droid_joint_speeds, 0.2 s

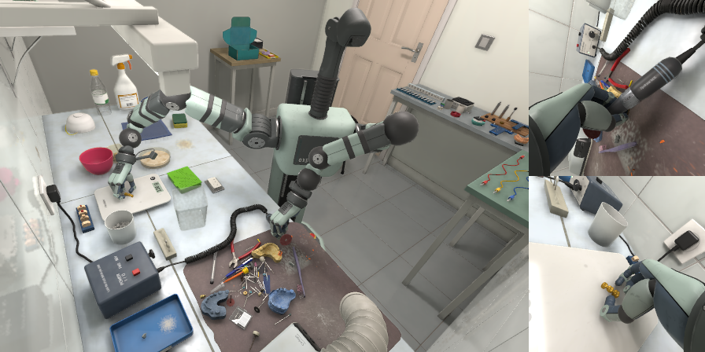R joints 160 56 -98 87 -73 -8 -34, 210 -653 15, 17 13 -98, 92 -38 11, 14, tips 14 20 90, 14 55 91, 6 37 56, -8 35 49. L joints 129 -7 67 114 41 15 -38, 385 -133 38, 27 14 -95, -42 91 2, 0, tips 13 -37 103, 20 -44 104, 5 -40 103, -8 -36 47. Torso joints 576. Base. Camera 942 -295 728, -77 12 -62, 6 99 11

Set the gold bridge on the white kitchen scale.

[0.00, 0.00, 0.00, -0.01, 0.00, 0.00, 0.00, 0.77, -0.001, -0.005, 0.003, 0.000, 0.000, 0.000, 0.000, -0.001, 0.012, 0.000, -0.004, 0.014, 0.00, 0.00, 0.00, 0.00, 0.00, 0.00, 0.00, 1.00, 0.000, 0.000, 0.000, 0.000, 0.000, 0.000, 0.000, 0.000, 0.000, 0.000, 0.000, 0.000, 0.000, 0.000, 0.000, 0.00]
